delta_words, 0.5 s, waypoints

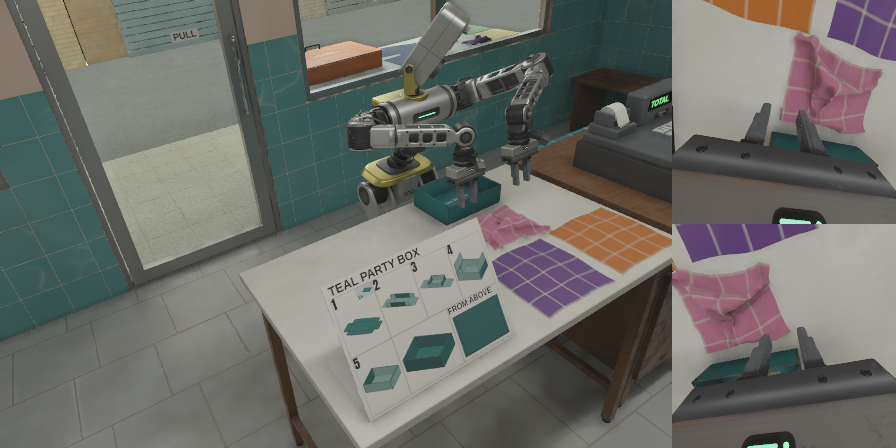R 322 768 1273, 7 99 -12, -86 0 -51, 36. L 515 768 1377, 10 98 -17, -86 0 -51, 36. Base. Camera 1732, -6 54 84, 99 10 0

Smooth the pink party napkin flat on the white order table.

R right 48 down 84 tipnear 1 tipright 1 L left 22 down 84 near 22 tipaway 1 tipleft 1 B500500500
